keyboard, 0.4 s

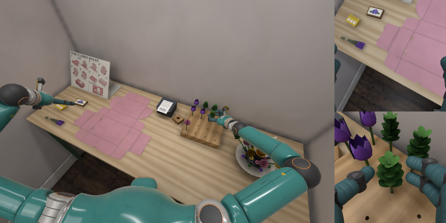R 280 762 612, -31 51 81, 93 -1 36, 39, tips 0 -29 145, 12 28 147, -12 28 147. L -539 512 502, -18 77 62, 97 23 -1, 126, tips 0 75 145, 12 -74 147, -12 -74 147. Base. Camera 898, -1 76 64, 100 2 0

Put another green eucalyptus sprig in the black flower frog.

R> d1 w1 x9 thumb 0 5 -1 index 0 -5 0 middle 0 -5 0
